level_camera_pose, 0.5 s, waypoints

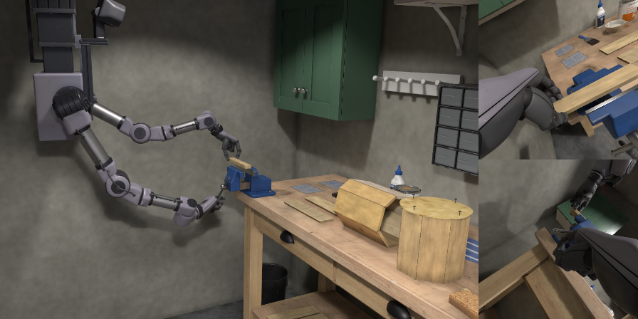R -75 710 2047, 73 54 42, 21 -76 61, 0, tips 33 78 94, 26 110 122, 5 41 64, -11 38 59, -27 36 54. L -30 500 2217, 9 97 -21, -91 -1 -42, 24, tips 15 -27 124, 22 -66 125, 5 -66 125, -12 -43 56, -28 -40 51. Base. Camera 1531, 0 22 97, 100 -1 0
R481678762573554542521424561000t500500500i500500500m500500500r500500500l500500500 L492625804509597479409499458024t500500500i500500500m500500500r500500500l500500500 B500500500

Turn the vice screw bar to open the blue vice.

R489668746578550537523421558000t501500500i500499500 L495632800510597479409500458009t503472490i499514495m500515494r500501501
